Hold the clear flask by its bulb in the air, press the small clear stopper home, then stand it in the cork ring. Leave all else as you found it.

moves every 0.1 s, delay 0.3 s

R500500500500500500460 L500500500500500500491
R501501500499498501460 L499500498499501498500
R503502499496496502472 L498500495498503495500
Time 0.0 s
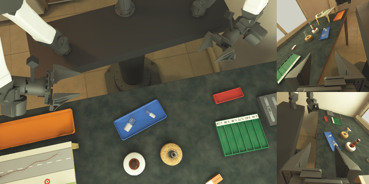C575 R452657298589544507514487402075 L566672326433527430432516571075

R506503498493493504500 L496500490497505490500
R509505497490489506500 L493500485496508486500
R513507497486484508500 L490500480494511481500
R517509496483480510500 L488501475492514477500
R520511495481477511500 L485502471491515474500
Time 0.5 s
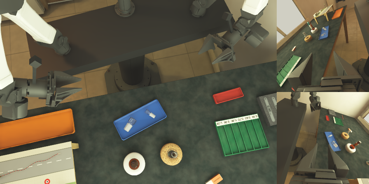C575 R453657298588547509519484403034 L565673325433530432436521574066

R521511494480476511500 L483503470490516473500
R521511493480477510500 L483503470490516473500
R522511493480477509500 L485502469488517473500
R522512493479477509500 L487502469487517474500
R521512493479477509500 L487504471487516475500
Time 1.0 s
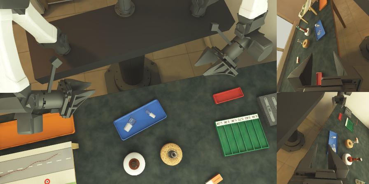C575 R462662296572566522556464426034 L557674313433550445473552581066

R521511493479477508500 L486505471488516475500
R521510492479477507500 L487504470487515476500
R522510492478477507500 L487504467486516475500
R523511492477477507500 L487505466485516475500
R523511492476477506500 L487506464484517475500
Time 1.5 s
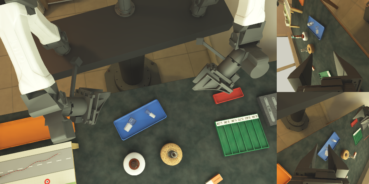C575 R473668293552583520583455468034 L550676299444567451522570568066

R523512491477478505500 L486508465483516475500
R524514491477478505500 L485508464483516475500
R524516492478478505500 L485506464483515476500
R524517492477478504500 L486506463483514476500
R523517491476479502500 L486507464482514477500
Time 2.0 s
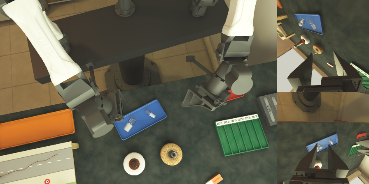C575 R484673289538592503590462519034 L544679283460573445567565537066

R522518491476479502500 L485509463481514477500
R521519492476480502500 L486510461481513477500
R521517492477482501500 L488510462482512478500
R517516494481485500500 L489509466484510482500
R513513496486488500500 L492507474488507486500
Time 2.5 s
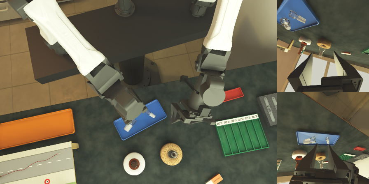C575 R495681285536591479577483562034 L537682265473567431592538501066

R508511498490492500500 L494504482492505491500
R505507499494496500500 L496502489495503495500
hold
R500503500499499501500
hold
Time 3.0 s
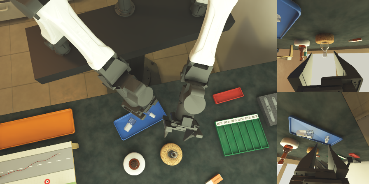C575 R502687282543583464563502578034 L533686253479558421598513483066

hold
R502504502500499500500 L501503496500500499500
R505507502500498500500 L503506494
R508512502500498499500 L501511488501501498500
R511517502500497498500 L502515481501502497500
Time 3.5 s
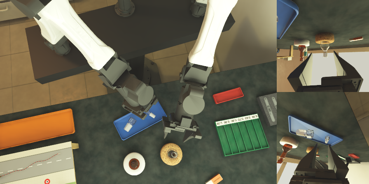C575 R502687282543582463562503578034 L533686253479557421598512482066

R513519502500497497500 L504518475500502497500
R512519501500497498500 L504518476500501498500
R510516500500498498500 L503516480501501498500
R509512498 L500513485
R507508497500499499500 L498509490
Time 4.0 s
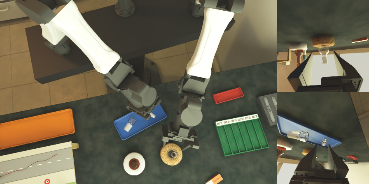C575 R507693283547581464559501581034 L534692244479558421598509480066

R505507499 L498506493
L501504496500500500500
hold
R503501500
R503501500
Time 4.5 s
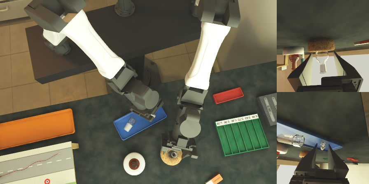C575 R510698282548580465558501581034 L533696238479559422598507480066

hold
L499502500
L496502499
L497501499
L497500499
L497501500500500500500
hold
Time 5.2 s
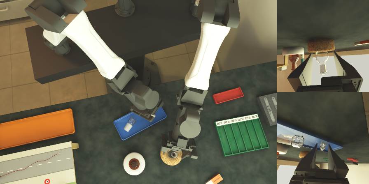C575 R510698282548580465558501581034 L533696238479559422598507480066

hold
R503500500500500499496 L498501500500500500496
hold
R502500500500499499496 L498501500500499500496
hold
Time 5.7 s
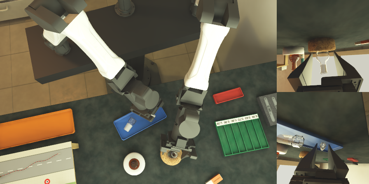C575 R510698282548580465558501581034 L532695238479558422598507480066

R503501502500499500496 L498501500500500501496
hold
R501501500500500500496 L497501500500500500496
hold
R501500500500500500496 L499501499500500500496
